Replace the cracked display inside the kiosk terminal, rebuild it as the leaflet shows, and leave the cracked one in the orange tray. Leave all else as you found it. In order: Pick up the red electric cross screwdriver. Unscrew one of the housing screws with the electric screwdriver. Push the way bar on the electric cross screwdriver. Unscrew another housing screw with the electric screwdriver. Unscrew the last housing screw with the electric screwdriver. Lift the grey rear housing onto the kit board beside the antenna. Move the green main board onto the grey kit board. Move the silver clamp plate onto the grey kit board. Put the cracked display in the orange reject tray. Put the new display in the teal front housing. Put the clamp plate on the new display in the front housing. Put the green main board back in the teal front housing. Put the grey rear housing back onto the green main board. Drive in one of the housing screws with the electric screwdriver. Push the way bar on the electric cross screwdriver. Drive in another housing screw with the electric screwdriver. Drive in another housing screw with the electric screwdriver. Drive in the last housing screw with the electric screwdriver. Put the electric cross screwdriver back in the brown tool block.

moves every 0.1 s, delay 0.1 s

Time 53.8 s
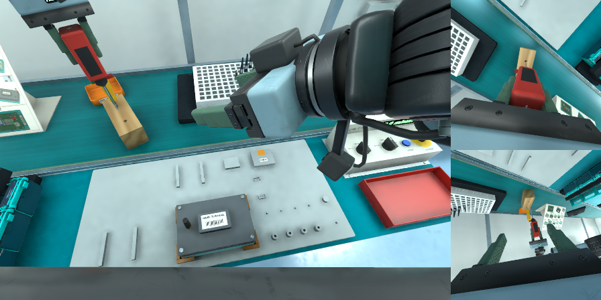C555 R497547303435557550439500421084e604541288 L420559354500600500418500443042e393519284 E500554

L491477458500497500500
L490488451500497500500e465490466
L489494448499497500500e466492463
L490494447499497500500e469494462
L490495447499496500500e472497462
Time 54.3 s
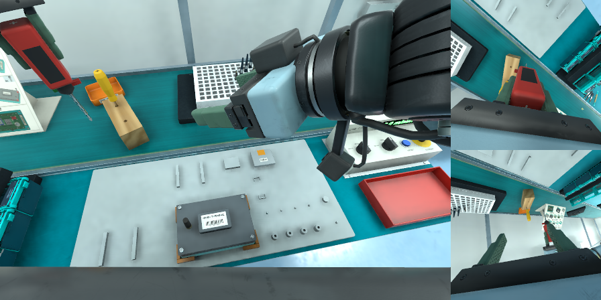C555 R497547303435557550439500421084e604541288 L415550330500600501421500439042e377514269 E500554

L490495448499496500500e474504464
L490495448499497500500
L490494448499497499500
L490494447499496499500
L490494447499497500500
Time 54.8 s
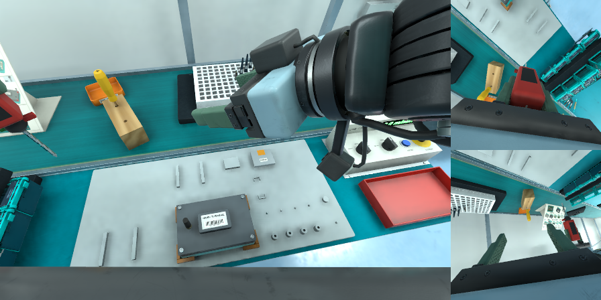C555 R497547303435557550439500421084e604541288 L410547301500600501425501434042e363517249 E500554

L490495449499497500500
L491495452499497500500
L494496463499498500500
L496497476499498500500
L496498483e497503486
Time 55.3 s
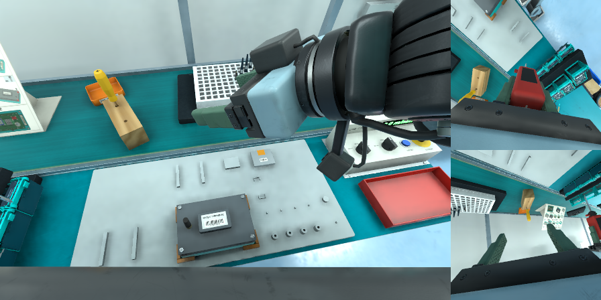C555 R497547303435557550439500421084e604541289 L406545278500600501428500430042e356525232 E500554

L498498489e498500489
Le499500496
hold
hold
L496501501500496497500
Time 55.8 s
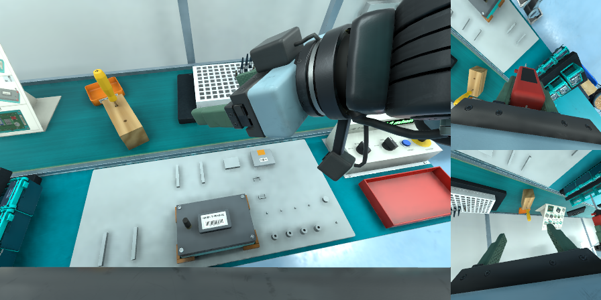C555 R497547303435557550439500421084e604541288 L405545274500600500429500430042e355525228 E500554

L491503501500492494500
L488506503500489491500
L488508505500487489500
L490511507500487487500
L492513509500488486500
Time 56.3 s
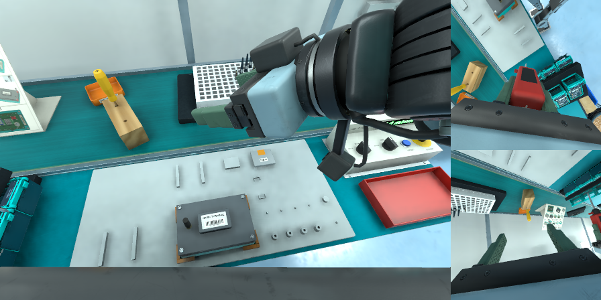C555 R497547303435557550439500421084e604541288 L400548275515599501444510418042e354533224 E500554

L496514511499490486500
L500514513499492485500
L506514517498494485500
L510514519498495486500
L515512521498498488500
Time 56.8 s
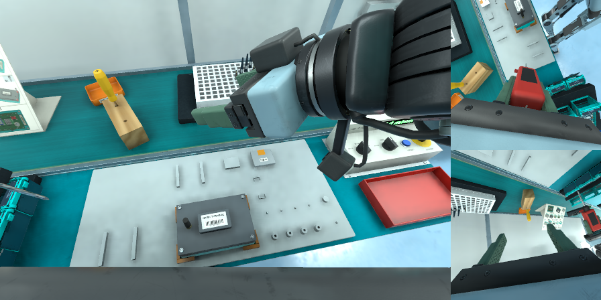C555 R497547303435557550439500421084e604541289 L400556283542591503462520410042e353543219 E500554

L519510521498500489500
L522508520498501491500
L521505517498501493500
L513502510499501496500
L504499503
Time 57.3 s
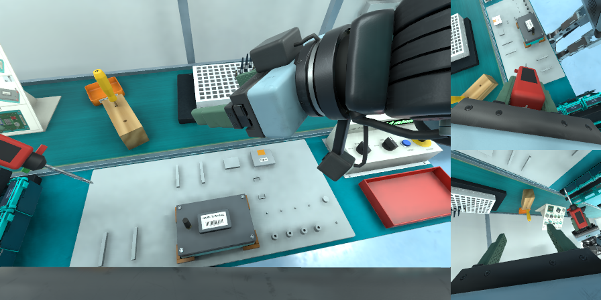C555 R497547303435557550439500421084e604541288 L410561293557582499466522409042e353537224 E500554

L500498500
L500498500500500499500
L500499500
hold
hold
hold
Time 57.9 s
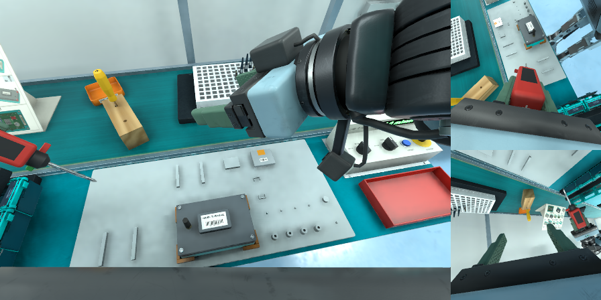C555 R497547303435557550439500421084e604541288 L411561293558582499466523409042e353537225 E500554

L501499500
hold
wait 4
L501499500e499501500
Le499501500
L500499500500501499500
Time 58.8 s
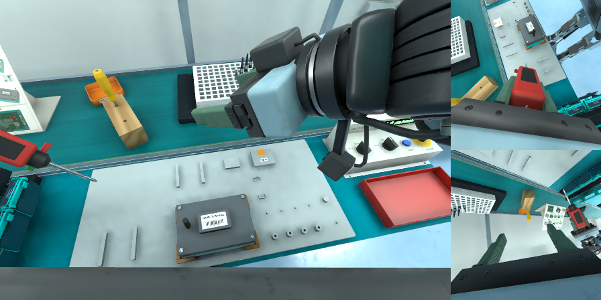C555 R497547303435557550439500421084e604541288 L411561293558582499466523409042e353536225 E500554

L500499500e499500499
Le499502499
hold
hold
L500499500
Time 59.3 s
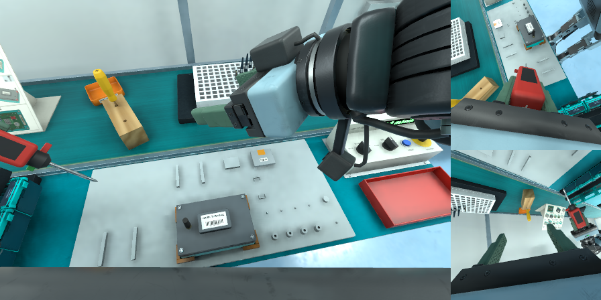C555 R497547303435557550439500421084e604541288 L411561293558581498465523409042e353537225 E500554

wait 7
L499499499500499500500
hold
hold
L499499500
hold
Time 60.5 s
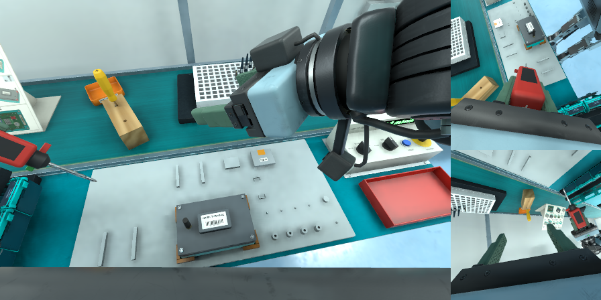C555 R497547303435557550439500421084e604541288 L411561293558581499466523409042e353537225 E500554

L499499500
hold
L499499499
L499499499500499500500
L499499500
L499499500
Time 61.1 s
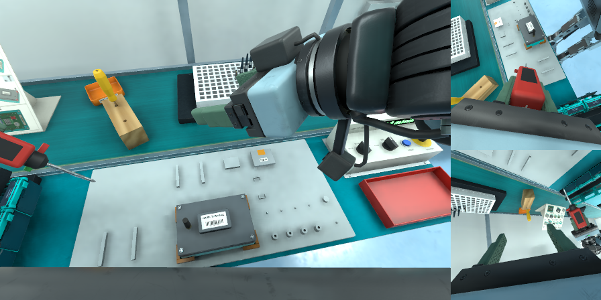C555 R497547303435557550439500421084e604541288 L410561293558581499467523409042e353537224 E500554

hold
L498499499
hold
L499499500500499500500e500501498
L499500500e500501498
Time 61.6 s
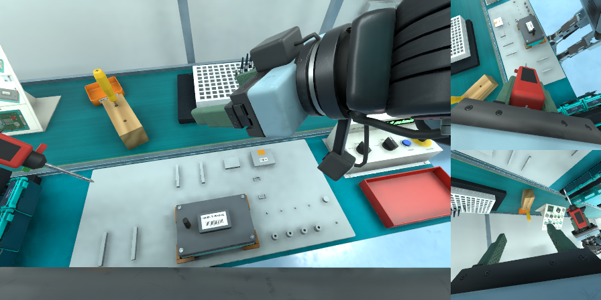C555 R497547303435557550439500421084e604541288 L409561293558582500467523408042e353538224 E500554

Le500501498
L499499499500500499500
hold
hold
hold
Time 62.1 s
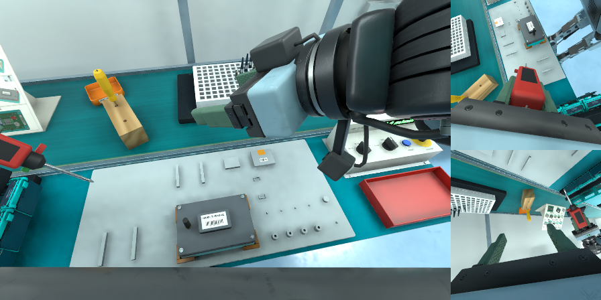C555 R497547303435557550439500421084e604541288 L409561293558581500468523408042e353538223 E500554

L500500500
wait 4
L500499500500500499500
hold
hold
hold
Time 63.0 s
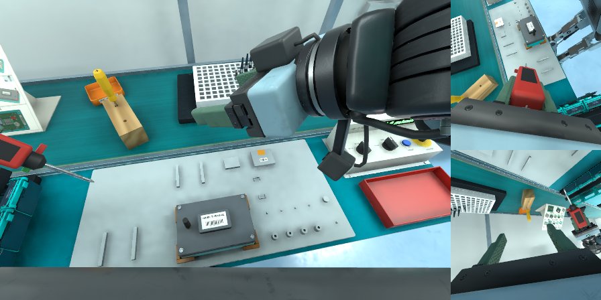C555 R497547303435557550439500421084e604541288 L409561293559581500468523408042e353538223 E500554

hold
L501500500
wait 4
L501498500
hold
hold
hold
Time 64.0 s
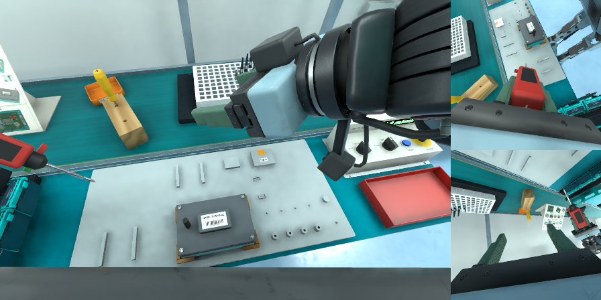C555 R497547303435557550439500421084e604541288 L410561293559581500468523408042e353538224 E500554

hold
L500499500500501500500
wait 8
L502499501
L503499502e501498502
L504499501e501497502
